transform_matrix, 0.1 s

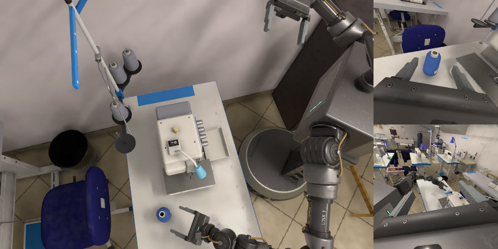R 369 90 626, -29 93 -24, 87 36 34, 110. L 390 707 140, 90 15 -42, 16 -99 1, 84. Camera 353 683 1205, 19 -31 -93, -86 -51 -1
right matrix: -0.401 0.868 -0.292 0.369 0.107 0.361 0.926 0.090 0.910 0.341 -0.238 0.626; gripper: 0.110
left matrix: 0.413 0.164 0.896 0.390 0.076 -0.986 0.146 0.707 0.907 0.008 -0.420 0.140; gripper: 0.084

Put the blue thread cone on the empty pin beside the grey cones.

right matrix: -0.402 0.868 -0.293 0.369 0.105 0.361 0.926 0.089 0.910 0.341 -0.237 0.627
left matrix: 0.416 0.164 0.894 0.392 0.070 -0.986 0.149 0.709 0.907 0.000 -0.422 0.135
